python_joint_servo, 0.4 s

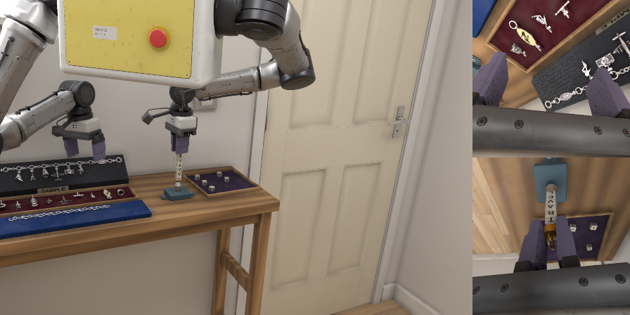R joints 68 14 -111 116 -122 78 -28, 299 9 156, 0 0 -100, 68 73 0, 15. L joints -31 18 -1 139 22 -103 1, 202 258 133, 2 -11 -99, 28 96 -10, 94. Torso joints 586. Base. Camera -922 -379 567, 93 16 -32, 20 -98 8
right.servo_j([1.179, 0.245, -1.929, 2.025, -2.123, 1.366, -0.481])
right.gripper.move(0.015)
left.servo_j([-0.535, 0.321, -0.015, 2.427, 0.385, -1.801, 0.009])
left.gripper.move(0.094)
torso.move(0.586)
base.move(0.000, 0.000, 0.000)

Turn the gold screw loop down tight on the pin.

right.servo_j([1.037, 0.283, -1.783, 2.022, -2.189, 1.494, 0.286])
right.gripper.move(0.012)
left.servo_j([-0.534, 0.321, -0.014, 2.428, 0.386, -1.803, 0.009])
